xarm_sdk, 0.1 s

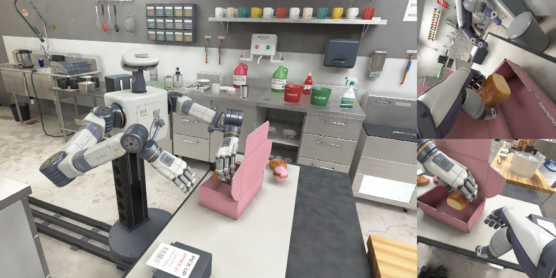R 594 -240 1010, -9 43 -90, 98 22 0, 58, tips 15 10 124, 21 83 125, 4 83 125, -12 84 122, -27 86 109. L 681 -82 993, 34 0 -94, -14 99 -6, 63, tips 15 -9 124, 21 -86 125, 4 -88 125, -12 -86 122, -27 -85 109. Camera 1129 -774 1484, -57 72 -39, 77 63 3
right.set_servo_cartesian([593.7, -240.1, 1009.9, 179.9, -26.1, 102.5])
right.set_gripper_position(512)
right.move_thumb(15.1, 10.4, 124.4)
right.move_index(21.0, 83.2, 125.2)
right.move_middle(4.1, 83.3, 125.2)
right.move_ring(-12.4, 84.0, 121.7)
right.move_little(-27.5, 85.9, 108.9)
left.set_servo_cartesian([680.6, -81.5, 993.5, -176.6, 19.9, -171.0])
left.set_gripper_position(556)
left.move_thumb(15.0, -9.1, 124.3)
left.move_index(20.8, -86.1, 125.1)
left.move_middle(3.9, -87.7, 125.5)
left.move_ring(-12.4, -86.0, 121.9)
left.move_little(-27.0, -84.7, 109.4)

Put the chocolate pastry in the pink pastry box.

right.set_servo_cartesian([593.6, -240.4, 1009.8, 179.9, -26.1, 102.5])
right.set_gripper_position(511)
right.move_thumb(15.2, 9.8, 124.5)
right.move_index(20.9, 83.5, 125.3)
right.move_middle(4.1, 83.3, 125.0)
right.move_ring(-12.5, 84.7, 121.8)
right.move_little(-27.9, 86.5, 108.8)
left.set_servo_cartesian([680.6, -81.5, 985.5, -176.6, 19.9, -171.0])
left.set_gripper_position(426)
left.move_thumb(14.9, -13.9, 124.2)
left.move_index(20.4, -82.5, 125.2)
left.move_middle(3.8, -87.8, 125.4)
left.move_ring(-12.4, -84.8, 121.9)
left.move_little(-27.1, -84.7, 109.4)
